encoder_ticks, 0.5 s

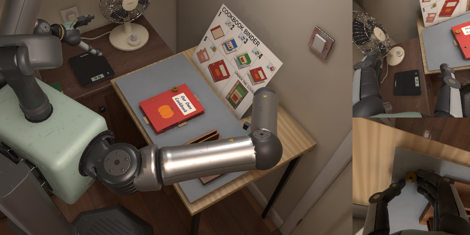R joints 102 54 -124 84 -66 10 -53, 551 -431 39, 0 0 -100, -99 14 0, 24, tips 0 -22 144, 23 20 146, 0 20 146, -23 19 146. L joints 146 -12 133 143 70 -25 -167, 518 290 286, 79 -19 -59, -50 -75 -43, 126, tips 0 76 145, 23 -74 147, 0 -74 147, -23 -74 147. Torso joints 752. Base. Camera -189 -572 1195, 49 33 -81, 55 -83 0
3210,2664,633,2999,1293,2159,1447,24,0,-22,144,23,20,146,0,20,146,-23,19,146,3706,1917,3557,3677,2845,1766,149,126,0,76,145,23,-74,147,0,-74,147,-23,-74,147,752,0,0,2048

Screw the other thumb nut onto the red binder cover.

3211,2667,633,3003,1294,2157,1447,11,0,-17,144,23,13,146,0,11,147,-23,12,146,3706,1917,3556,3678,2846,1767,148,126,0,76,145,23,-74,147,0,-74,147,-23,-74,147,752,0,0,2048
